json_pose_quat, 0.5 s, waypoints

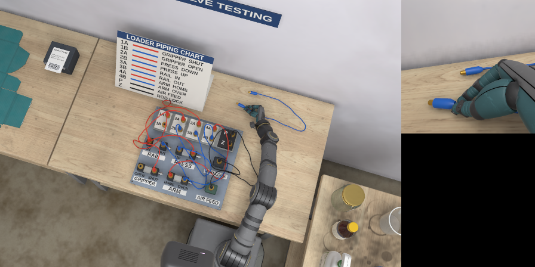R 709 119 5, 23 80 -55, 96 -27 0, 0, tips 15 32 106, 14 45 106, 5 37 56. Base. Camera -41 137 1957, 28 7 -96, 30 -95 2
{"arm": {"position": [0.709, 0.119, 0.005], "rotation": [0.284, -0.703, -0.531, -0.378], "gripper": 0.000, "thumb": [0.015, 0.032, 0.106], "index": [0.014, 0.045, 0.106], "middle": [0.005, 0.037, 0.056]}, "base": [0.000, 0.000, 0.000]}

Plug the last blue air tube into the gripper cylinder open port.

{"arm": {"position": [0.709, 0.120, 0.059], "rotation": [0.284, -0.706, -0.530, -0.375], "thumb": [0.013, 0.040, 0.103], "index": [0.015, 0.037, 0.104]}}
